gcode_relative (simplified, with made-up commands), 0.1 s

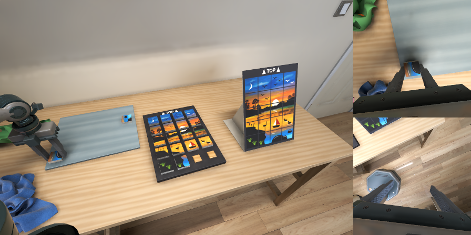R 386 -461 274, 0 0 -100, 0 -100 0, 128. L 344 614 28, 0 0 -100, 55 -84 0, 49. Base. Head 17 44. Camera 131 25 612, 69 21 -70, 29 -96 0

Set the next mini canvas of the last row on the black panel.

T2 G91 G1 X2.0 Y-4.5 Z9.4 A-0.1 B0.4 C-0.5 S43.5
